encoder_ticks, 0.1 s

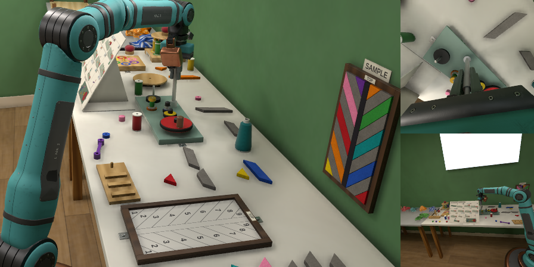R joints -25 15 82 0 84 166, 737 314 141, 0 0 -100, 63 -78 0, 13. Base. Camera -262 -1081 690, 58 71 -41, 80 -60 8
1764,2213,2979,2046,2999,3938,13,0,0,2048

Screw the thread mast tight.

1764,2214,2978,2046,3001,3939,23,0,0,2048
